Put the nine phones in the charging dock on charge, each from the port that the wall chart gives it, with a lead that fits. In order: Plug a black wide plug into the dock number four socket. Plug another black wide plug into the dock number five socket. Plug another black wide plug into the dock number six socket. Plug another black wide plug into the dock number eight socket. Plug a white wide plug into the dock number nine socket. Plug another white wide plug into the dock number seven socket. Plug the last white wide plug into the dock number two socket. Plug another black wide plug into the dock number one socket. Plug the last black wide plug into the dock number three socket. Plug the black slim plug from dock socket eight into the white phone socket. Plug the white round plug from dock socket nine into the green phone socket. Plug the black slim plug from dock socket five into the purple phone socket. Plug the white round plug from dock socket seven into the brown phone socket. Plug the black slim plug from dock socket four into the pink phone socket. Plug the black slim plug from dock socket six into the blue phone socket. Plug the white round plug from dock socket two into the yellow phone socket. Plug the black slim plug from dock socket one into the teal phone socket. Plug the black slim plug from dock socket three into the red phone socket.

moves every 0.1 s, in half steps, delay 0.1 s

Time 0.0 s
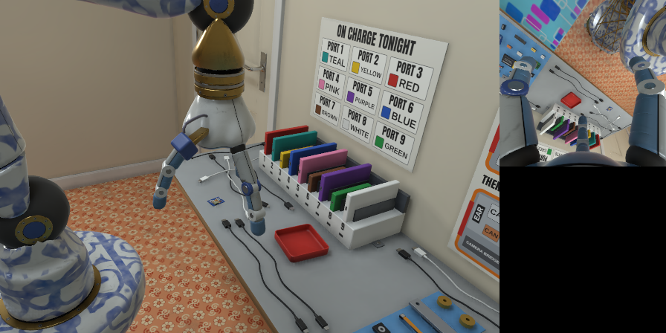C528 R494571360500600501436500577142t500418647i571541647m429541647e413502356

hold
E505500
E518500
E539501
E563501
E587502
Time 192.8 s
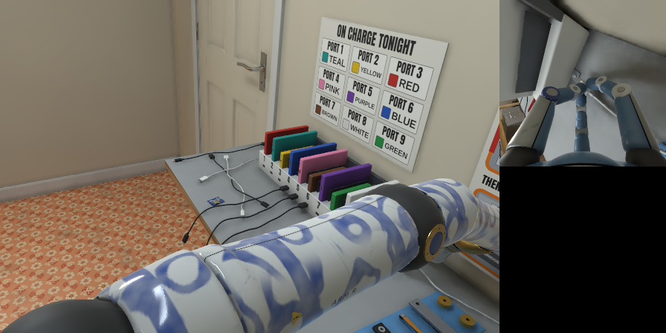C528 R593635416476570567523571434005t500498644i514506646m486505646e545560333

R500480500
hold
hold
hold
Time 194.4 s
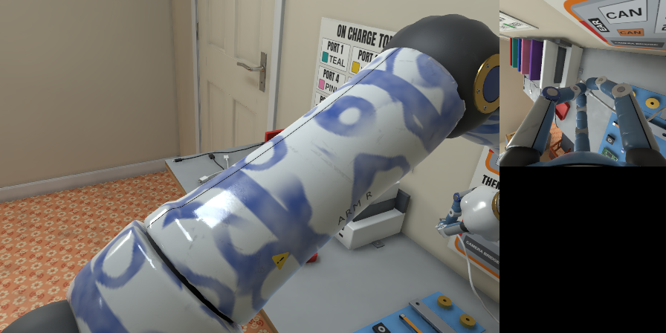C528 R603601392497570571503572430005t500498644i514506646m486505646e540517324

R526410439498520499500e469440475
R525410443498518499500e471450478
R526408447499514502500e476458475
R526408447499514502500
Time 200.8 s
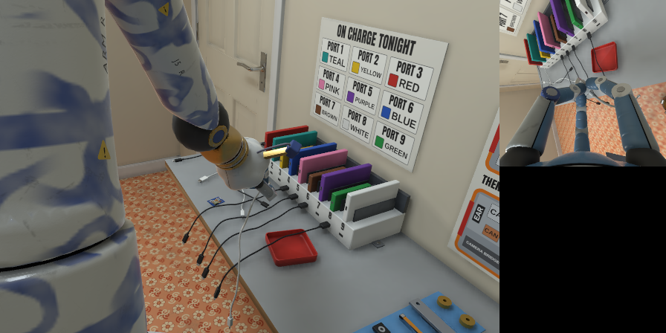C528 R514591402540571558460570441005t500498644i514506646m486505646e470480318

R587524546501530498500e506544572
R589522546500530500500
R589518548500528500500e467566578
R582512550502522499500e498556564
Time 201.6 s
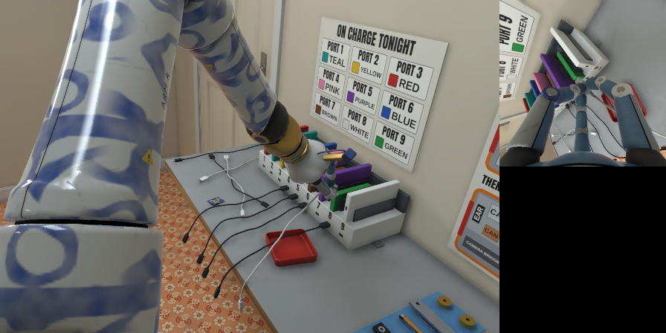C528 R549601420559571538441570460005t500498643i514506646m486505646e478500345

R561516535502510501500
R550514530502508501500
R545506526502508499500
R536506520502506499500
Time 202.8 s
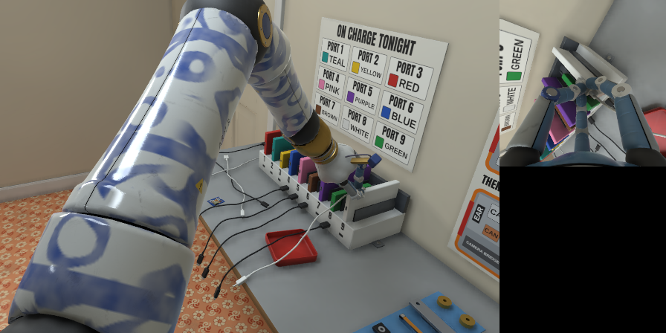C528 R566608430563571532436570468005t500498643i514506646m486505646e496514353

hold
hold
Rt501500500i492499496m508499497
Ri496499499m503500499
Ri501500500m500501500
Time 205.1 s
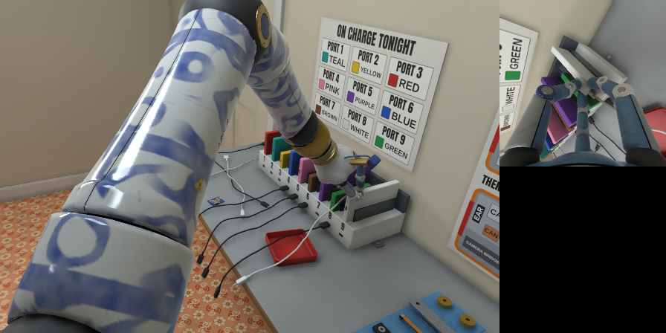C528 R566608430563571532436570468014t500490646i515508647m485508647e496514353

Rt500505500
Rt500501498i496498498m504498498
Rt500504497i491495496m509495496
Rt500507495i487493493m513493493
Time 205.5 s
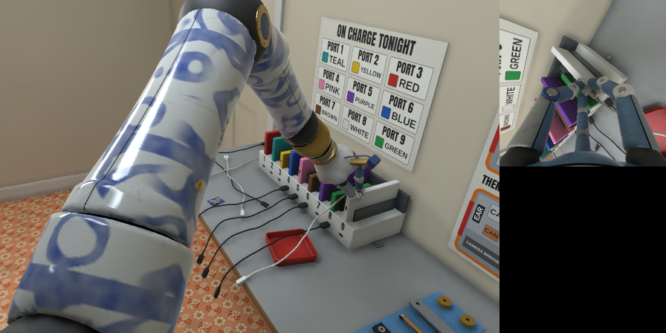C528 R566608430563571532436570468011t500494647i515509647m485509647e496514353

hold
hold
Rm512496494
hold
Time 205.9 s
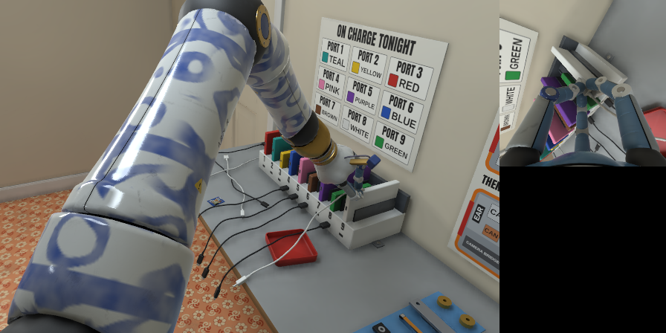C528 R566608430563571532436570468007t500496644i513506646m486506646e496514353

hold
R501496498t500504498m513496494
R501492498i488496494
R500486500
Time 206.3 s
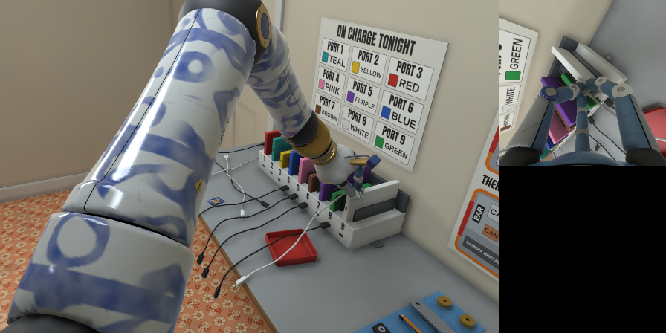C528 R566608430563571532436570468007t500496644i513506646m486507646e496514353

R496484499
R482488491
R462496480
R441506472
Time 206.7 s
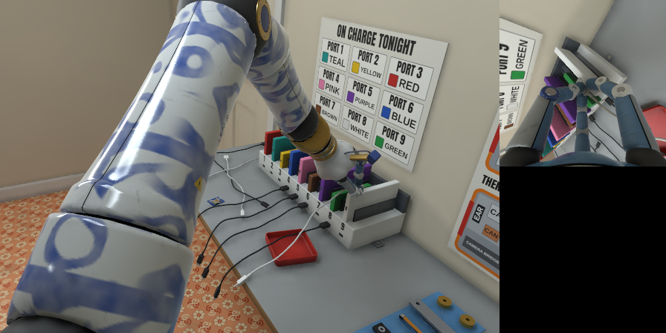C528 R565605429563571532436570468007t500496645i513506646m486507646e495512352

R434520468501500498500
R448554476502500492500i487497494e405532531
R471590486505502489500e388586556
R487604495505502487500e383628558
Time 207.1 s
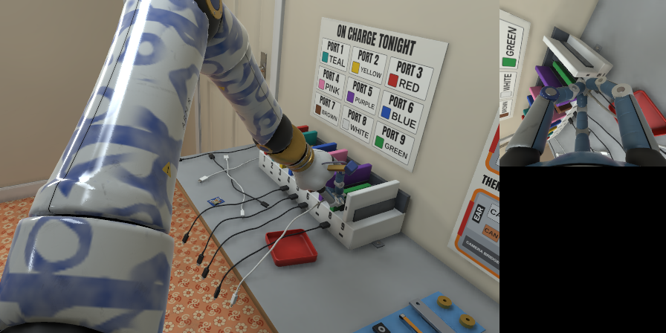C528 R553611423564569533438572469007t500496645i513507646m486507646e480511354

R497600497505500487500e376660546
R502580501505500489500m514496494e395666529
R503564505504500491500i487496494e430638513
R510552509t500503498
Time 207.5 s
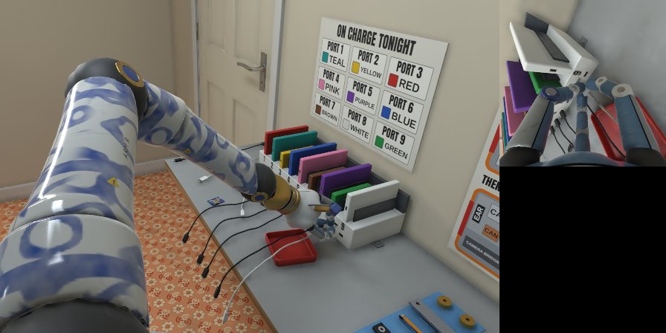C528 R552630422570562535444578472007t500496644i513507646m486507646e456541363

R514542508m514496493
R511524505t500503499
hold
Rm514497493
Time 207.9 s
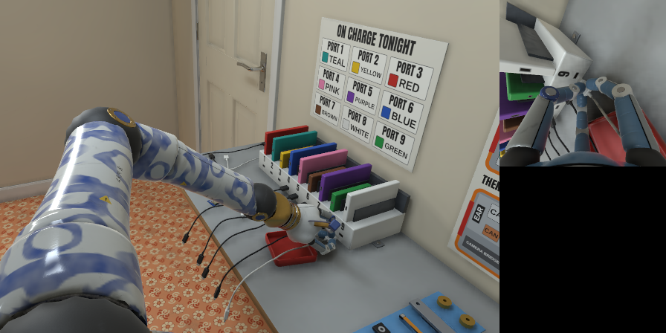C528 R555639424571560536446580473007t500496644i513507646m486506646e455554364

hold
Ri486496493
Rt500502499
hold
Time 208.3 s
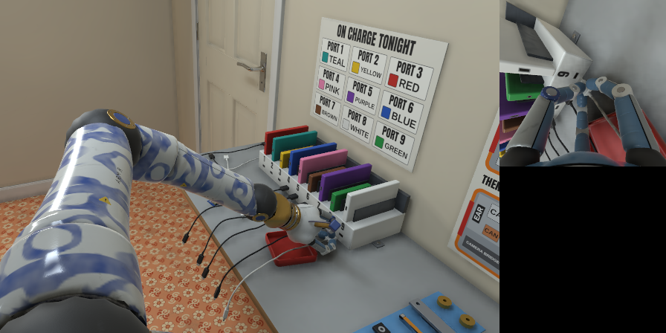C528 R555639424571560536446580473007t500496645i513507646m486507646e455554364

hold
Rm515497493
Rt500503498i484495492m517496492
R502498501501500498500t500504498i483495491m517496491
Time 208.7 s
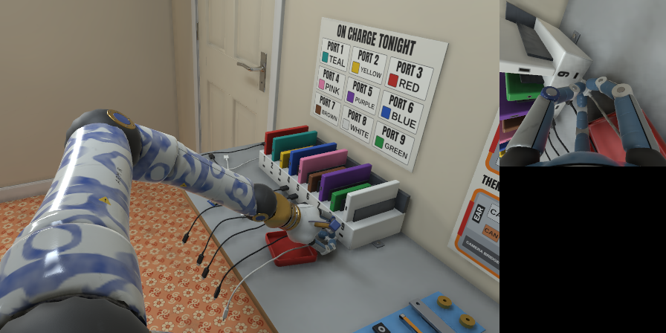C528 R555639424571560536446580473007t500496645i513507646m486507646e455554364

R502498501501500496500
R502498499501500496500m518496491
R504498499503500497500t500503498
R504498501503502497500
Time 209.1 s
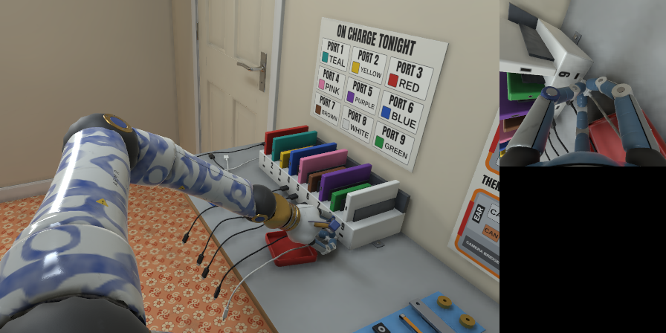C528 R555639424572559536448581474006t500497645i513507646m486507646e453556364

R502498501501502496500m517496491
R502498499501500496500
R502498501501500496500
R502498501503500497500t500502499
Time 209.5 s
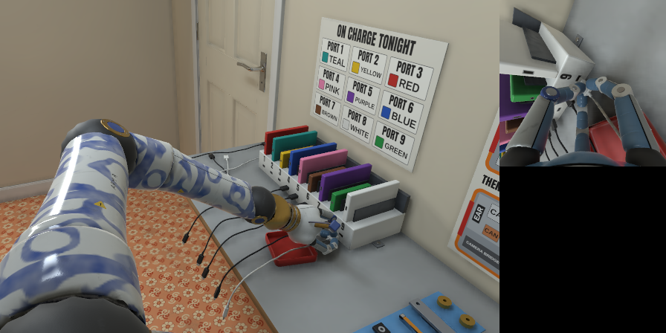C528 R556638424574557536449582475006t500496644i513507646m487507646e452558363

hold
R502500501501500498500
R503498503m518496491
R504500501
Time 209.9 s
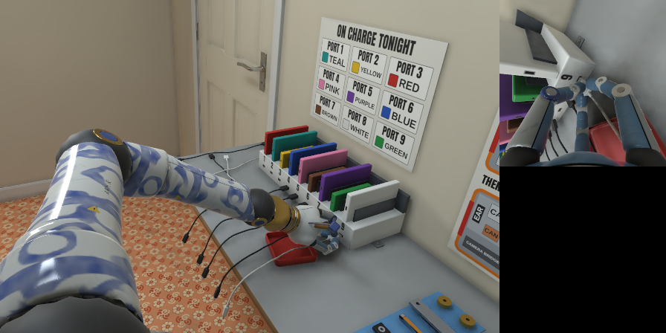C528 R556638424575555537451584476006t500496644i513507646m487507646e451561363

R502500501
R502502501
Ri483495491m517496491
R502502501
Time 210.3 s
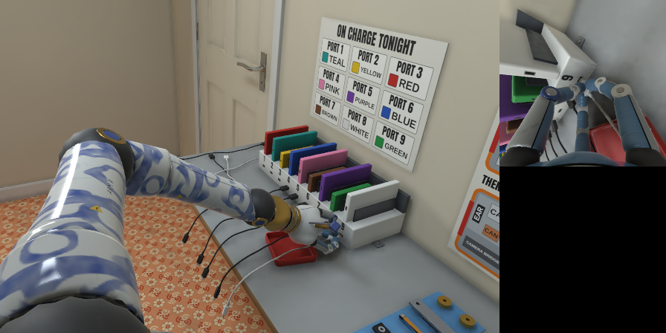C528 R557638424575555537451584476004t500496644i512506645m489507645e452561363

Ri484496491m515496491
hold
R500500500t500507496i486493493m513493493
hold
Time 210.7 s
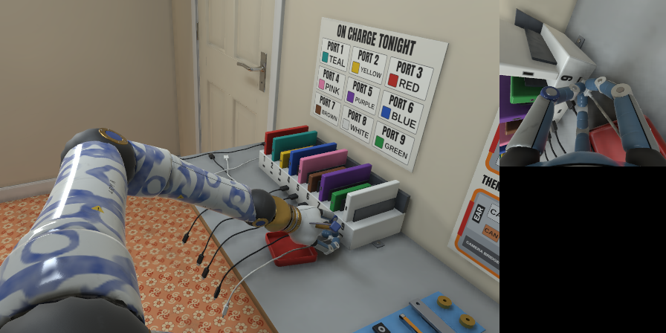C528 R557638424575555537451584476005t500496644i512506645m487507645e452561363

R502500501
R504498501
R506498502t500507496i485494492
hold
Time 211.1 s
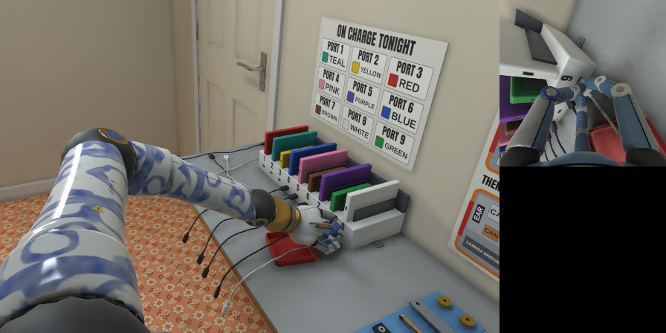C528 R557638424575555537451584476005t500497644i513505646m487506645e452560363

R504500501
hold
hold
Rt500512492i478490486m521490487
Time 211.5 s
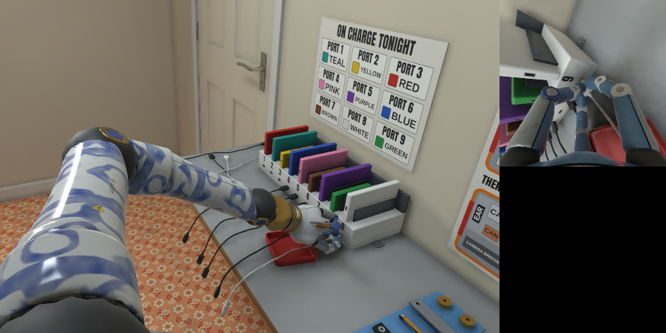C528 R557638424575555537451584476005t500497644i513505646m487506645e453560363

R505500503t500515490i475488483m524488484
R507502504m525487483
R508502502i475488483
R509502504i474488483
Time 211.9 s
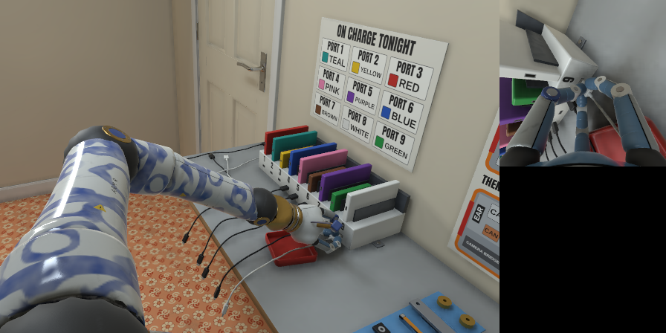C528 R558638425575555537451584476004t500499643i513505645m487506645e453560364

R509502504
R511502505
R513502505
R513502505
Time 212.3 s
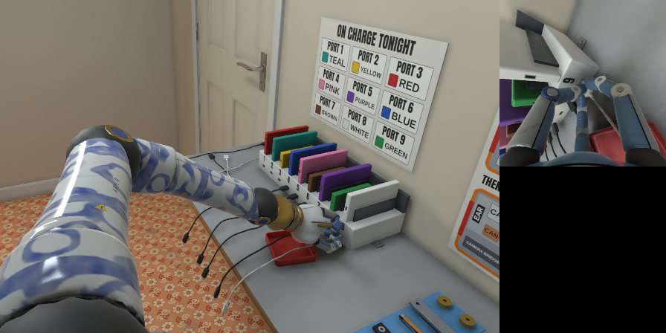C528 R558638425575555537451584476003t500499643i513505645m487506645e454560364

R515502506
R515502506
R517502506t500511493
R517502506
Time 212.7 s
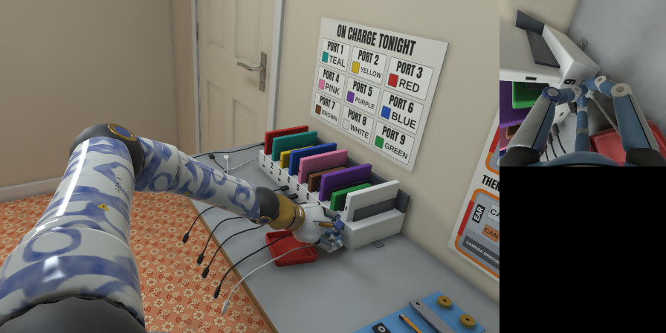C528 R559638425575555537451584476003t500500642i513505645m487506645e455559364

R513502505
R513502505
Ri473489482m525487482
hold
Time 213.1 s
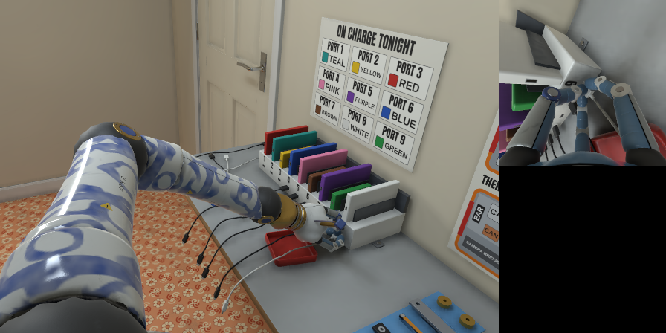C528 R560638426575555537451584476003t500501642i513505645m487506645e457559364

hold
R508502502t500517488i465484471m533482472
R506502500t500514490i471487479m528485479
R504502501t500505497i489495495m511495495
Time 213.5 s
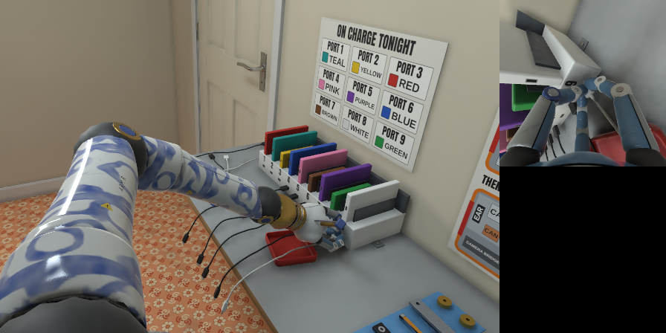C528 R560638426575555537451584476003t500501642i513505645m487506645e456559364

Rt500499500i501500500m500501500
R506502502t500498500i501501500m499501500
Rt500498500i501501500m499501500
Rt500497501i501501500m499501500
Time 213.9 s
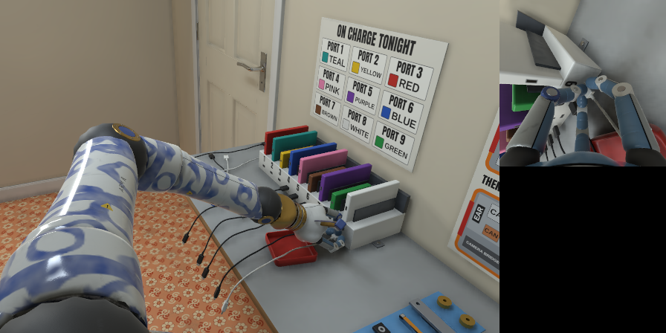C528 R560638426575555537451584476006t500500642i515505646m485507646e456559364

Rt500497501i501501500
Rm500500499
Rm500500499
R499498498t500499500i498499500
R495494497i497498500
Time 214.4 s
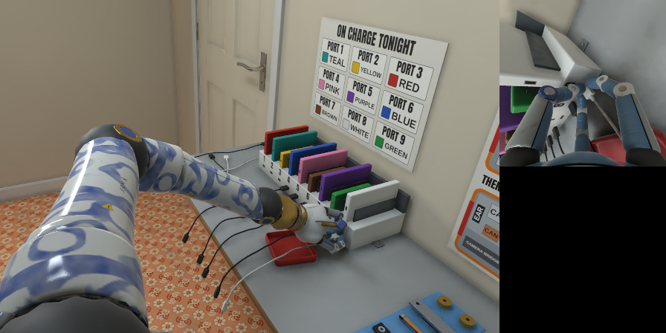C528 R560638426575555537451584476010t500496643i516506646m484508645e457560364

R489488495t500500499
R486484492t500499500i499500500m500501500
R484480492
R484480492t500493502i501502500
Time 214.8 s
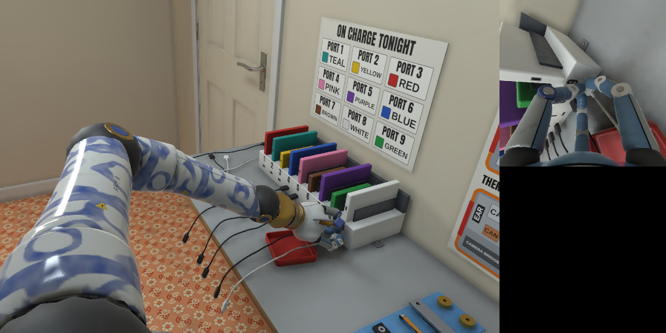C528 R558636425575555537451584476009t500496642i514505646m484508645e453559364

R484482492t500490503i501502500m500500501
R487486493t500490503i501503500m501500501
R493492496
Rt500497502i501501501
